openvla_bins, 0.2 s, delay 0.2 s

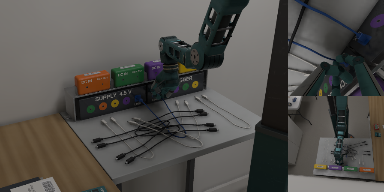R 70 7 1633, -24 64 73, -44 -74 51, 14, tips 0 29 106, 7 4 147, -8 5 147. Base. Camera 1563, 0 -90 -43

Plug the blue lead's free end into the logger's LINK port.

128 128 129 128 128 128 31 128 128 129 128 128 128 128 128 128 128 128 128
